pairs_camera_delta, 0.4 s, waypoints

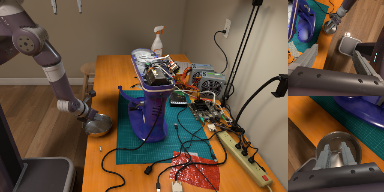R -231 101 1066, 31 30 90, 87 30 -40, 31. L -335 -376 963, 9 98 19, -97 13 -22, 94. Camera 1499, 4 -84 -55

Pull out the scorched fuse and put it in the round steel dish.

R: position x=-1 y=+16 z=+10 grip=-31 | L: position x=+0 y=+0 z=+0 rotation rx=+0.0 ry=+0.0 rz=-0.1
